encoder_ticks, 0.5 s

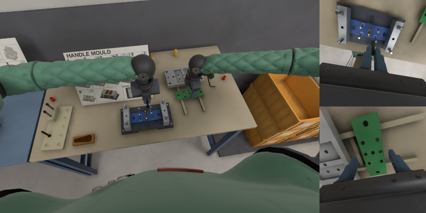R joints 64 55 -97 111 -116 70 -30, 633 -270 909, 1 0 -100, -100 -4 -1, 74. L joints 65 31 -90 126 65 -92 94, 513 -14 1050, 0 0 -100, 0 -100 0, 8. Torso joints 913. Base. Head -9 60. Camera 131 -13 1655, 49 -8 -87, -15 -99 0
2775,2672,946,3316,725,2841,1708,74,2792,2399,1022,3480,2789,1002,3123,8,913,0,0,2048,1947,2727

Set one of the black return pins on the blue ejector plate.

2775,2670,946,3317,724,2843,1710,74,2744,2330,980,3385,2720,1046,3117,0,913,0,0,2048,1948,2726
